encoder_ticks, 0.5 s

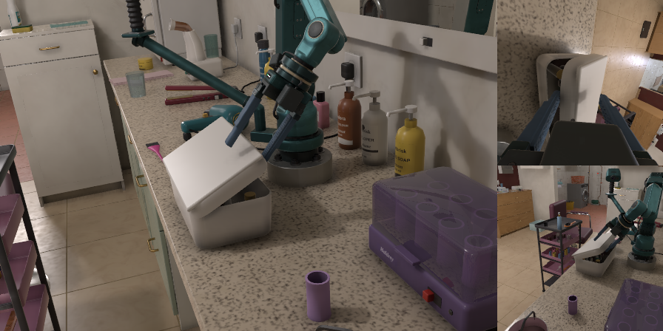R joints -45 2 129 -42 64 26, 252 12 159, 35 -50 -79, 56 -57 60, 62. Camera 1022 440 484, -81 -45 -38, -46 89 -9
1537,2070,3515,1569,2772,2347,62

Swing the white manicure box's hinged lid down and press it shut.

1499,2205,3559,1541,2705,2497,62
